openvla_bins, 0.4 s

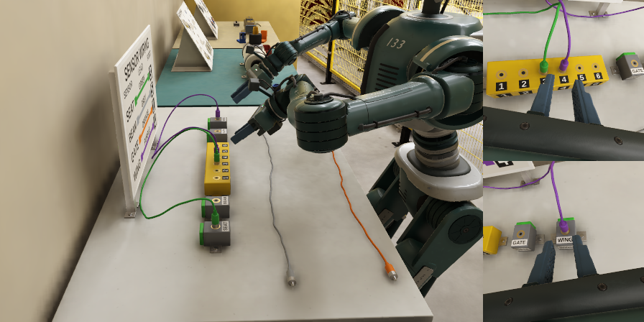R -17 -204 1424, -75 64 15, -20 -43 88, 26. L -8 -65 1145, -72 49 50, 29 -45 85, 26. Base. Camera 568, 0 -89 -45

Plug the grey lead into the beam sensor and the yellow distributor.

128 128 128 128 128 128 59 128 128 128 128 128 128 61 100 128 127
